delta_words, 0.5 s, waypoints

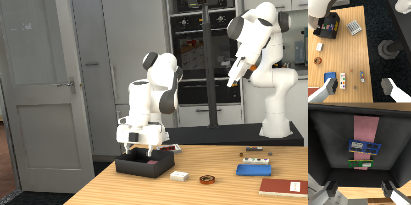R -115 499 1455, -13 97 -22, 87 0 -50, 80. L 310 280 1604, -49 86 14, 41 8 91, 80. Camera 1440, -2 20 98, 99 10 0

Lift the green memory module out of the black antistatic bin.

R right 4 down 63 near 5 tipaway 13 ccw 1 tipright 7 L right 0 tipaway 0
